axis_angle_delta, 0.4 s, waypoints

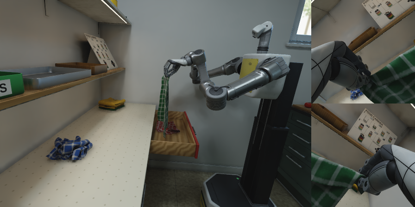R 671 -205 1198, 45 -5 -89, 89 -9 46, 0, tips 18 46 133, 25 57 136, 6 56 135, -11 51 131. L 671 67 1199, 45 1 -89, -89 -1 -45, 0, tips 18 -45 134, 26 -57 136, 7 -56 136, -11 -51 131. Base. Camera 710 1224 1313, 2 -96 -26, -100 -4 7

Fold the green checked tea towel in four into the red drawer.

right position: 0.1 -3.1 -1.2; rotation: -0.68 0.06 -0.73 0.1; thumb: 0.4 3.2 -1.7; index: -0.5 -2.3 -1.1; middle: 0.0 -1.0 -0.5; ring: 0.0 0.0 0.0
left position: 0.0 -3.1 -1.3; rotation: -0.02 0.69 -0.72 0.1; thumb: 0.1 -0.9 -0.3; index: -0.1 0.6 -0.3; middle: 0.0 0.3 -0.1; ring: 0.0 0.0 0.0
base: 0.0 0.0 0.0
